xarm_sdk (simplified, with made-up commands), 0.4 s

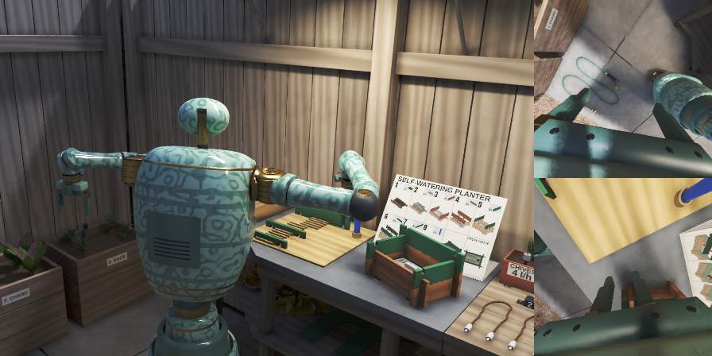R 297 -480 161, 0 -2 -100, 80 -60 1, 32. L 174 574 100, 0 0 -100, 0 -100 0, 110. Base. Camera -1385 -631 813, 92 25 -29, 27 -96 3
right.set_servo_cartesian([296.8, -479.5, 160.5, 179.5, 0.8, 53.0])
right.set_gripper_position(249)
left.set_servo_cartesian([174.5, 574.1, 100.5, 180.0, 0.1, 0.0])
left.set_gripper_position(850)
base.move(0.0, 0.0, 0.0)

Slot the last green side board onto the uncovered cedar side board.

right.set_servo_cartesian([368.9, -407.0, 142.8, 179.9, 0.3, 57.1])
